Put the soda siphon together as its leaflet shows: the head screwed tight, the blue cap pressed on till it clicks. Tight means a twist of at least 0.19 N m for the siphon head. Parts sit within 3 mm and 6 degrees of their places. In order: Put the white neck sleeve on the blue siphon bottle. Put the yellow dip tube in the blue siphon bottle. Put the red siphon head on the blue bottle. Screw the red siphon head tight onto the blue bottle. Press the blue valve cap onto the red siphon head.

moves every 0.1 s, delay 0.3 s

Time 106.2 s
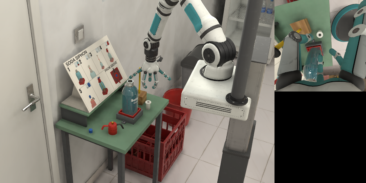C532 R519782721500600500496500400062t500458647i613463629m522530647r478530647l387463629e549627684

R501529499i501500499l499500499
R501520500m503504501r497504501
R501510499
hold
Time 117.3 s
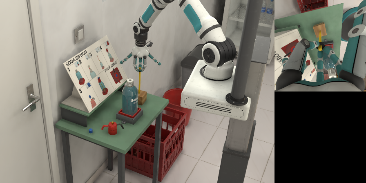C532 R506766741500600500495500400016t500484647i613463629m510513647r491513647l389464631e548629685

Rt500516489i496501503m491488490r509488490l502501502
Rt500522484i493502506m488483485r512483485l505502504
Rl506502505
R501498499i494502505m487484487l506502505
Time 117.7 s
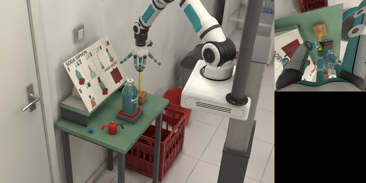C532 R506766741500600500495500400013t500485648i612464630m509512648r492511648l390464632e548629685

R501491499i494502505m487484487r512483487l504501503
R501483499i494502505
R501472499i494502504
R501464499i497501502l501500501
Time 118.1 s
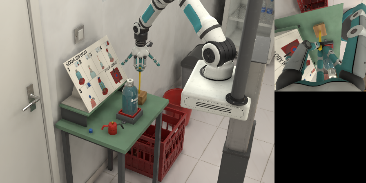C532 R506766741500600500495500400013t500485647i606466635m509511647r492511647l398467638e548629685

R500454500
R500448499i498501501
R500445497
R499445495
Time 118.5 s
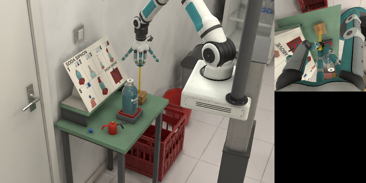C532 R506755741500600500495500400013t500486647i599468641m509511648r492511647l399467639e551623681

R497447489i497501502
R495449482
R492453473
R490459466
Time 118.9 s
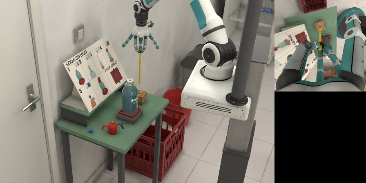C532 R505729740500600500495500400013t500486647i597469642m509511648r492512647l401468641e558611670

R488466459
R487471455
R486475454
R486479455
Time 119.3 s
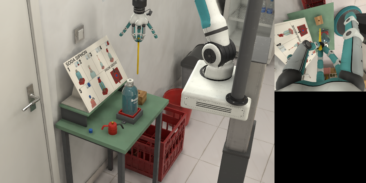C532 R502712730500600501495501400013t500486647i594470643m509511648r492512647l401468641e562604661

R487485460
R490491467
R495501479
R498509490
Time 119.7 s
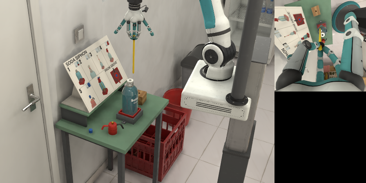C532 R495702710500600501495501400013t500486647i594470643m509511648r492512647l401468641e567599649

R500508497
R501503500
hold
hold
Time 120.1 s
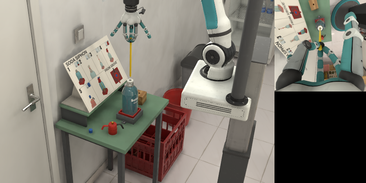C532 R492702700500600500495500400013t500486647i594470643m509511648r492512647l401468641e567598645

hold
hold
hold
hold
hold
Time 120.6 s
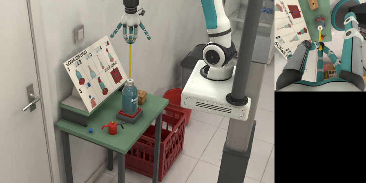C532 R492702700500600500495500400013t500486647i594470643m509511648r492512647l401468641e567598645

hold
hold
R502499500
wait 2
R503504501
R503509501
R502511501
R501511500
R502513500
R502515500
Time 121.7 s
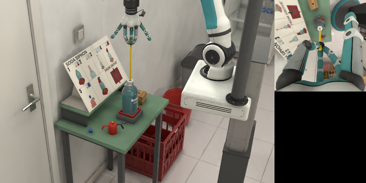C532 R492704701500600500495500400013t500486647i594470643m509511648r492512647l401468641e567598646

R502524500
R501533500
R501541499
R501544499
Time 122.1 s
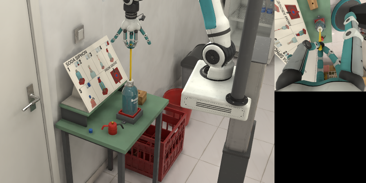C532 R492712701500600500495500400013t500486647i594470643m509511648r492512647l401468641e564600648

R501546500
R501546500
R502546500
R502544499
